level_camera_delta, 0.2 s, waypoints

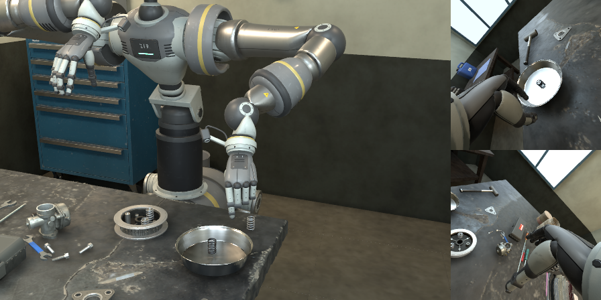R -317 224 1062, 0 100 0, -35 0 -94, 81, tips 13 -10 103, 18 89 104, 3 90 105, -11 90 102, -24 88 86. L 23 441 904, 0 100 0, 5 0 100, 17, tips 12 -19 104, 13 -60 105, 6 -37 62, -8 -33 55, -18 -33 49. Camera 521, 1 33 95, 100 -2 0

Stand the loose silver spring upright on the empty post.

R500500500500500500500 L540505555500501501499t500500500i500500500m500500500r500500500l500500500
